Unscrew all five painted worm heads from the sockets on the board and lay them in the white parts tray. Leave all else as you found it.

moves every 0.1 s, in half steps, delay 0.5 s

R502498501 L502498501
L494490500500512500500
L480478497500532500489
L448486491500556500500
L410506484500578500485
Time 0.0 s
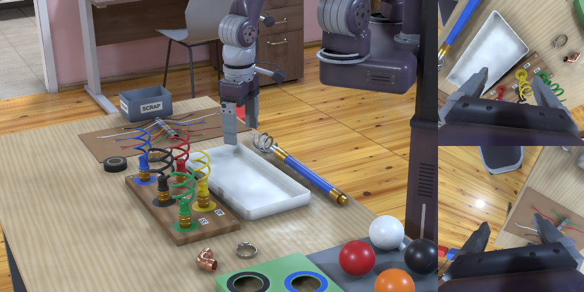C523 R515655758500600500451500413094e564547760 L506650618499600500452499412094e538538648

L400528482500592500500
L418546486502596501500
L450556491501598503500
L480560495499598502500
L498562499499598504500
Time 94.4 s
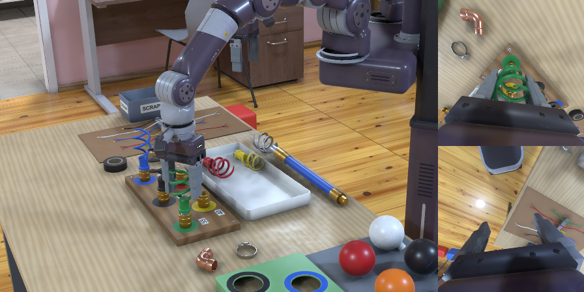C523 R515655758500600500451500413094e562545760 L474670591500600500415500553054e517575631

L504496499498374499500
L504496499498374499500
L504496499501376498500
L504496499501376498500
L504496499500376500500
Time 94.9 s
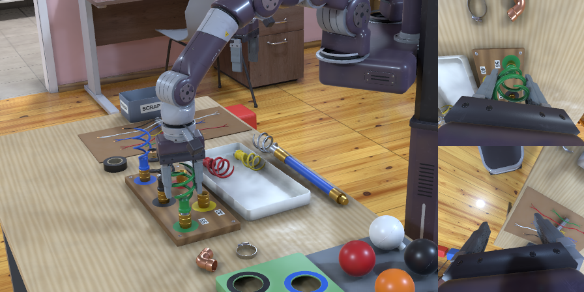C523 R515655758500600500451500413094e562545760 L474670591499600500405500467055e517575630

L504496499500374500500
L504496499500376500500
L504496499500376500500
L504496499501376498500
L504496499501376498500
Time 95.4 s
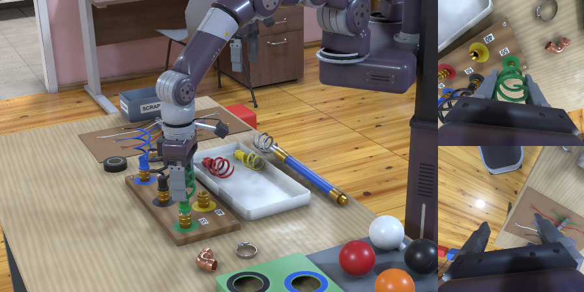C523 R515655758500600500451500413094e562545760 L474670591499600500489500401055e517575630

L504496499500374500500
L504496499498376499500
L504496499498378499500
L504494499498378499500
L504492499501374498500
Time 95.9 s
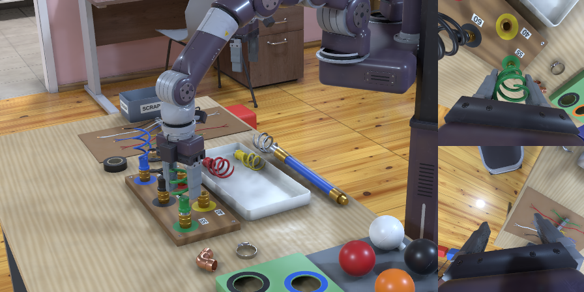C523 R515655758500600500451500413094e562545760 L474670591500600500584500446055e517575630

L506492500501376498500
L506490500501378498500
L506490500499376497500
L506490500501384498500
L504490499500424500500
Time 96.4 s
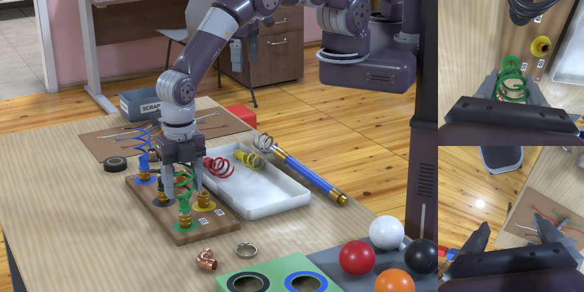C523 R515655758500600500451500413094e562545760 L474670591499600500586501552054e518575631

hold
L504490499500494500500
hold
hold
L504494499500498500513
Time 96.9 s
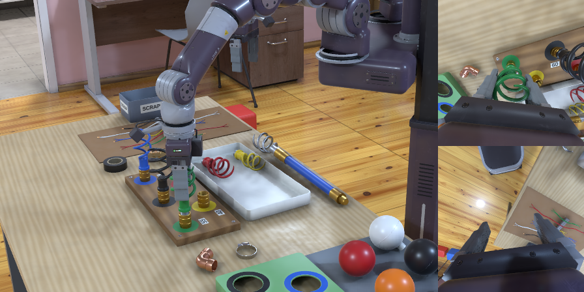C523 R515655758501600500451500413094e562545760 L474670591500600500498500600054e518574631

L504496499500508500500
L504498501500550500500
L504500501500594500500
L502500501500616500500
L502498501502622501500
L502496501502622501500
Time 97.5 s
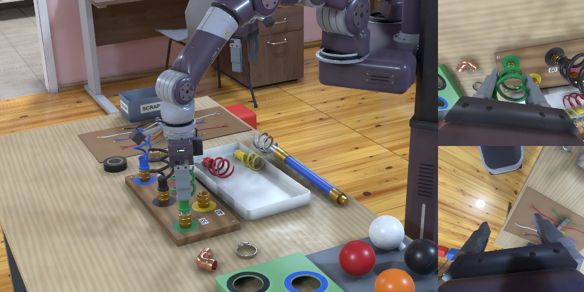C523 R515655758500600500451500413094e562545760 L474670591499600500492500600066e518574631

L504496501500622500500
L504498501500624500500
L504498501502622501500
L502498501502624501500
L502496501500624500500
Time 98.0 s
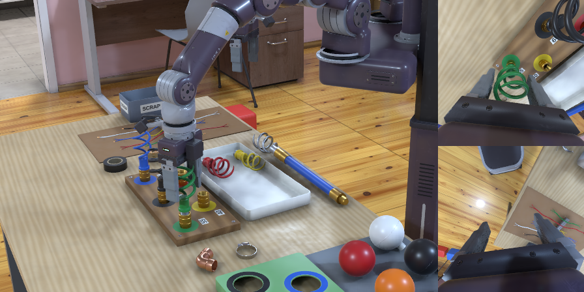C523 R515655758500600500451500413094e562545760 L474670591500600500565500576067e517575630

L502496501499622502500
L504498501502622501500
L504498501500624500500
L502498501500622500500
L502496501500624500500
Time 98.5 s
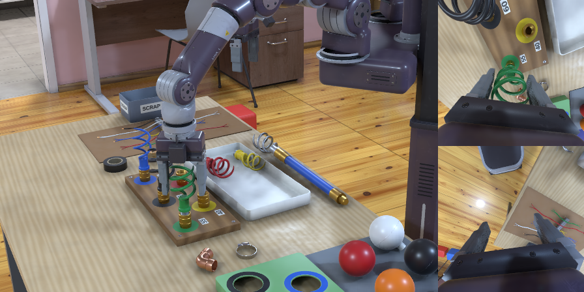C523 R515655758500600500451500413094e562545760 L474670591500600500597500474067e517575630

L504498501502622501500
L504496501501624503500
L502496501499622502500
L502496501499622502500
L504498501500622500500
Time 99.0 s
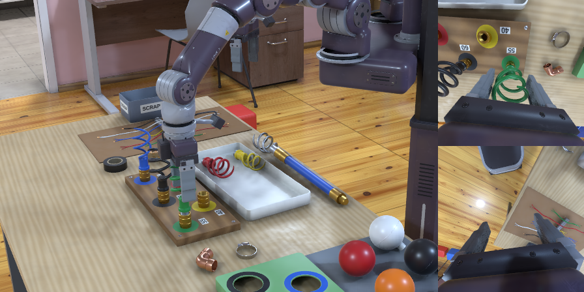C523 R515655758500600500451500413094e562545760 L474670591500600500519500402067e517575630

L504498501500624500500
L502498501500624500500
L502498501499622502500
L502498501501612503481
L504496501500570500500
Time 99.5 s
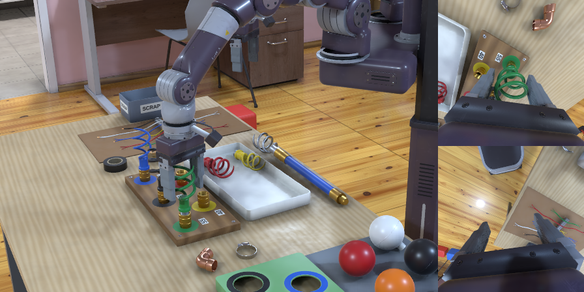C523 R515655758500600500451500413094e562545760 L474670591499600500420500440067e518575630

L504496501500514500500
L504496499500450500500
L504496499500404500500
L504496499500382500500
L504496499498374499500
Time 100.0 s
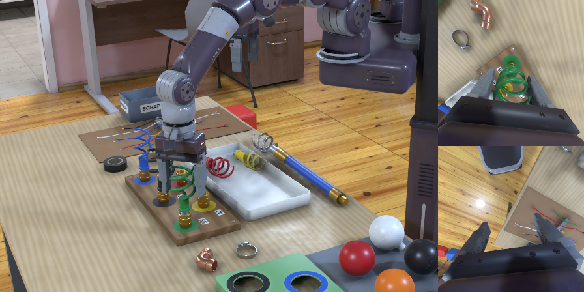C523 R515655758500600500451500413094e562545760 L474670591499600500410499544057e517575630

L504496499498376499500
L504496499501376498500
L504496499501376498500
L506496500501376498500
L506496500501376498500
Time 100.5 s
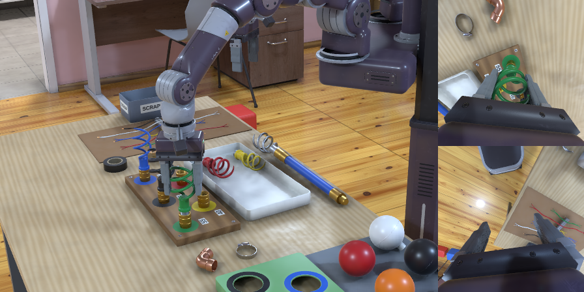C523 R515655758500600500451500413094e562545760 L474670591499600500400499500055e517575630

L506496500501376498500
L506496500501376498500
L506496500501376498500
L504496499501376498500
L504496499500374500500
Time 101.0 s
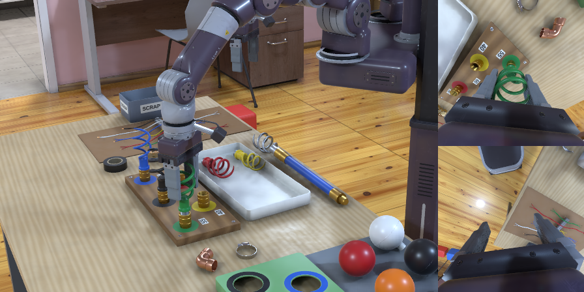C523 R515655758500600500451500413094e562545760 L474670591499600500457500410055e518575631

L504496499500374500500
L504496499500376500500
L504496499500378500500
L504496499500376500500
L504494499498374499500
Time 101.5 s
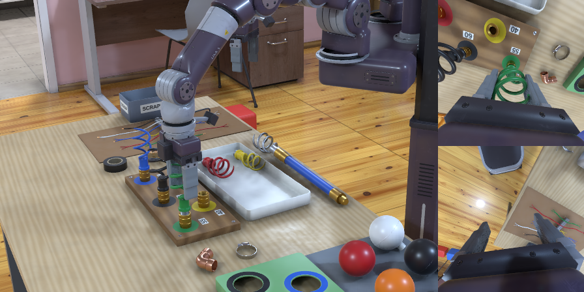C523 R515655758500600500451500413094e562545760 L474670591500600500561500421055e517575631

L504492499499376497500
L506492500501376498500
L506490500501376498500
L504490499501376498500
L504490499500382500500
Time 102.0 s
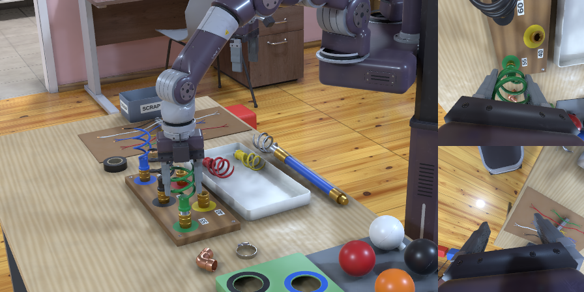C523 R515655758500600500451500413094e562545760 L474669591499600500598501520055e518575631

L504490499500424500500
hold
L504490499500494500500
hold
hold
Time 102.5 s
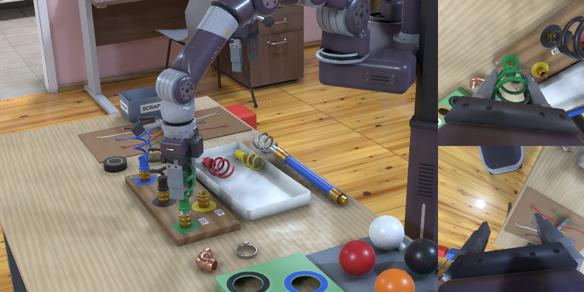C523 R515655758501600500451500413094e562545760 L474669591499600500536500593055e518574631

L504494499500498500512
L504496499500506500500
L504496499500548500500
L504500501500594500500
L502500501500618500500
L502498501500622500500
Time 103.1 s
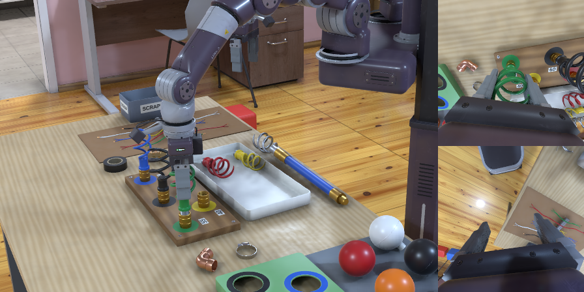C523 R515655758501600500451500413094e562545760 L474669591500600500492500600055e518574631

L502496501502624501500
L504496501502622501500
L504498501502624501500
L502498501499622502500
L502498501499624502500
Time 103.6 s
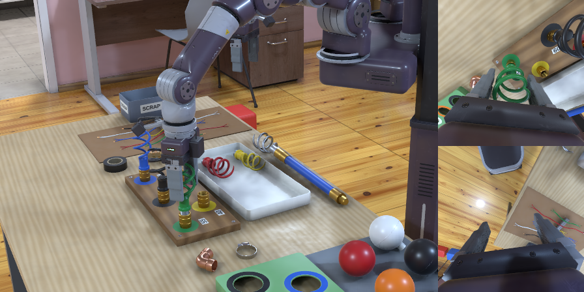C523 R515655758500600500451500413094e562545760 L475669591500600500546500589067e518574631

L504496501500622500500
L504496501500622500500
L502498501502624501500
L502498501502622501500
L502498501500622500500
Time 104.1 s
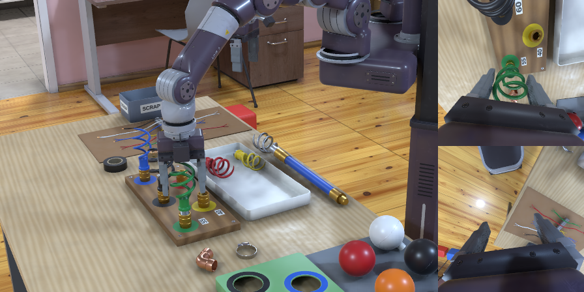C523 R515655758500600500451500413094e562545760 L474669591500600500600500497067e518574631

L504496501500624500500
L504498501500620500500
L504498501499622502500
L502498501499624502500
L502496501500624500500
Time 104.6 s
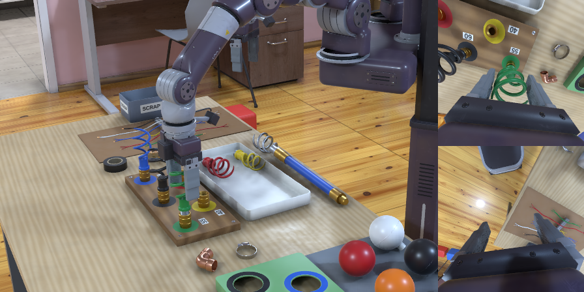C523 R515655758500600500451500413094e562545760 L474669591499600501541501409067e518575630

L502496501500624500500
L504498501502624501500
L504498501501624503500
L502498501499624502500
L502496501499614502482
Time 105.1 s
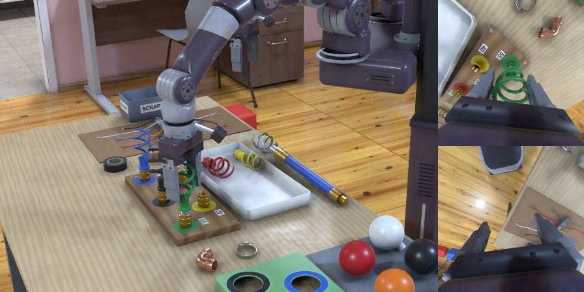C523 R515655758500600500451500413094e562545760 L474669591500600500435500424067e518574631

L504496501500568500500
L504496501500514500500
L504496499500450500500
L504496499500402500500
L504496499500382500494
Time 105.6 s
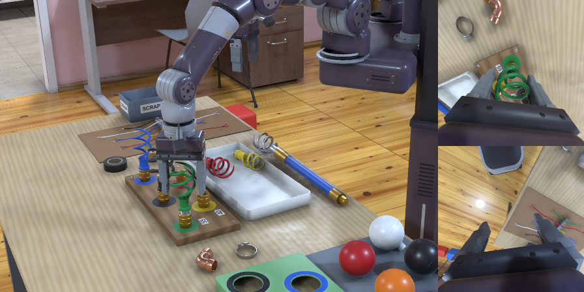C523 R515655758500600500451500413094e562545760 L474669591500600500403500525067e518574630

L504496499500376500500
L504496499499374497500
L504496499501376498500
L504496499501376498500
L504496499501374498500
